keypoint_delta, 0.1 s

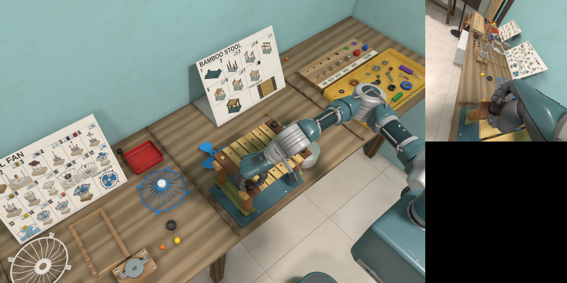R 123 951 552, 0 100 0, -99 0 -14, 28, tips 15 25 125, 24 68 125, 7 67 125, -10 42 59, -21 41 53. Base. Camera 1181, 0 80 61, 100 0 0

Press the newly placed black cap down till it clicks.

R500498500505499501496499500t500499500i500499500m500500500r500500501l500500500
